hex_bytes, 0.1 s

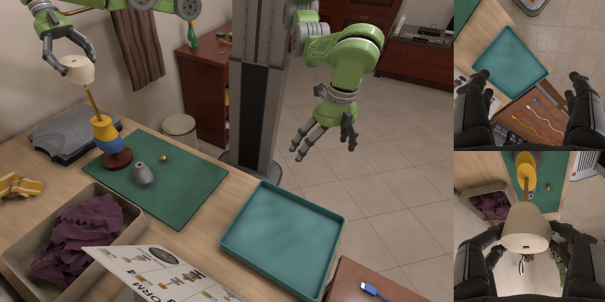R -448 331 717, 43 82 -38, 67 0 75, 67, tips 18 -43 146, 18 40 147, -18 40 147, -18 -41 147. L 245 447 475, 0 100 0, 97 0 25, 126, tips 18 74 147, 18 -74 147, -18 -74 147, -18 74 147. Base. Camera 739, 0 69 72, 100 1 0

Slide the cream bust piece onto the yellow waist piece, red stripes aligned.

80F8018337F37FE80996A800800800800800800800800800800800800800800800800800800000800800800800800800800800800800800800800800800
